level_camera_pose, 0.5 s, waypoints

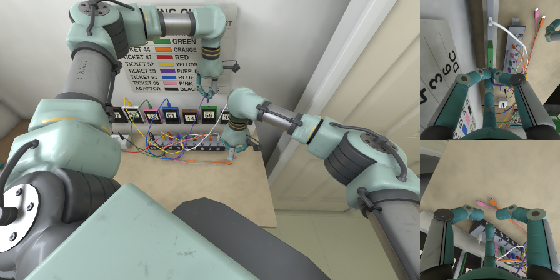R 87 513 364, 0 100 0, -98 0 -22, 23, tips 0 -20 133, 17 10 133, -17 10 132. L -5 383 552, -5 100 1, 48 3 -88, 0, tips 0 7 147, 4 -2 145, -8 -6 147. Base. Head 33 50. Camera 598, 0 77 64, 100 0 0
R522628341500600500402500478023t500500500i500500500m500500500 L499596388495600501548503412000t500500500i500500500m500500500 B500500500 E500500

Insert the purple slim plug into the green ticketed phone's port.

Rt500501499m501499500 L499596388498600503491503400000t500490494i491505494m513509492 E499500
